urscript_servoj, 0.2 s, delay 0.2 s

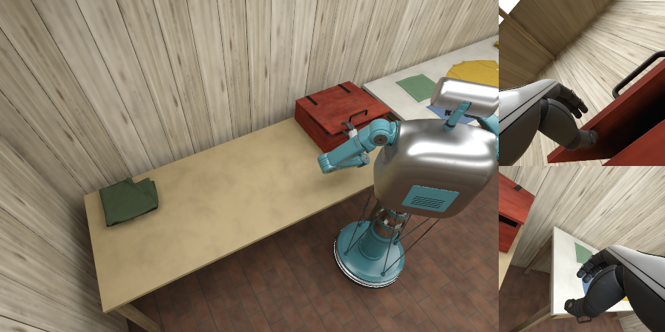R joints 42 42 -35 139 32 -99 50, 427 -179 1131, 16 3 -99, 98 13 17, 44, tips 15 17 124, 21 76 125, 4 77 125. L joints -5 41 -50 106 -95 -99 109, 361 348 1020, 78 60 -18, -14 -11 -98, 35, tips 15 -22 124, 21 -72 126, 4 -72 125. Torso joints 420. Base. Camera -1002 542 2299, 59 17 -78, 23 -97 -4
servoj([0.7337, 0.7318, -0.6193, 2.4264, 0.5601, -1.7264, 0.8691]) # right
rq_move(138) # right
set_thumb([0.015, 0.017, 0.124]) # right
set_index([0.021, 0.076, 0.125]) # right
set_middle([0.004, 0.077, 0.125]) # right
servoj([-0.0861, 0.7170, -0.8728, 1.8519, -1.6663, -1.7326, 1.9034]) # left
rq_move(162) # left
set_thumb([0.015, -0.022, 0.124]) # left
set_index([0.021, -0.072, 0.126]) # left
set_middle([0.004, -0.072, 0.125]) # left
set_torso([0.420])
set_base([0.000, 0.000, 0.0000])

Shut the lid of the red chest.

servoj([0.7312, 0.7337, -0.6192, 2.4274, 0.5593, -1.7248, 0.8695]) # right
rq_move(137) # right
servoj([-0.0895, 0.6796, -0.8893, 1.7745, -1.7026, -1.7542, 1.9477]) # left
rq_move(202) # left
set_thumb([0.015, -0.027, 0.123]) # left
set_index([0.021, -0.073, 0.125]) # left
set_base([0.000, 0.000, 0.0001])
